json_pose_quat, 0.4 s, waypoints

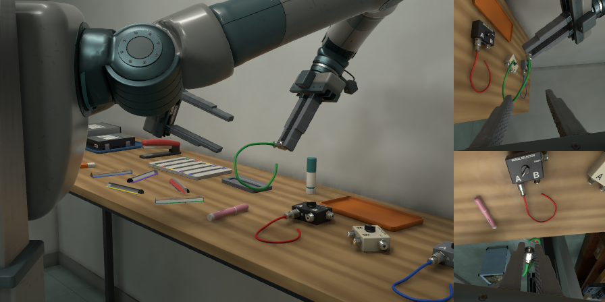R 463 -491 966, -31 48 -82, -90 -43 9, 17. L 431 -350 995, -39 -85 -34, -11 -33 94, 60. Camera -847 -364 1218, 98 0 -20, 0 -100 0
{"right": {"position": [0.463, -0.491, 0.966], "rotation": [0.120, -0.800, 0.522, 0.273], "gripper": 0.017}, "left": {"position": [0.431, -0.350, 0.995], "rotation": [0.558, 0.803, -0.161, -0.132], "gripper": 0.060}}

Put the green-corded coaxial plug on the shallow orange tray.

{"right": {"position": [0.469, -0.545, 0.972], "rotation": [0.163, -0.658, 0.699, 0.225], "gripper": 0.000}, "left": {"position": [0.431, -0.351, 0.995], "rotation": [0.556, 0.804, -0.160, -0.134]}}
